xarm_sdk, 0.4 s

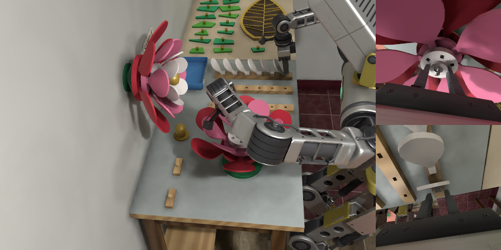R 306 -405 53, -15 -1 -99, 13 -99 -1, 30. L 393 99 156, -27 -21 -94, 61 -79 0, 41. Base. Camera 210 1012 1086, 27 -67 -69, -95 -28 -10
right.set_servo_cartesian([306.5, -405.4, 52.7, -179.5, 8.8, 7.4])
right.set_gripper_position(235)
left.set_servo_cartesian([393.3, 98.8, 156.2, -179.9, 20.1, 37.8])
left.set_gripper_position(318)
base.move(0.0, 0.0, 0.0)

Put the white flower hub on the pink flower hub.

right.set_servo_cartesian([306.5, -405.4, 42.6, -179.5, 8.8, 7.9])
left.set_servo_cartesian([393.4, 98.9, 155.4, -179.9, 20.0, 37.8])
left.set_gripper_position(256)
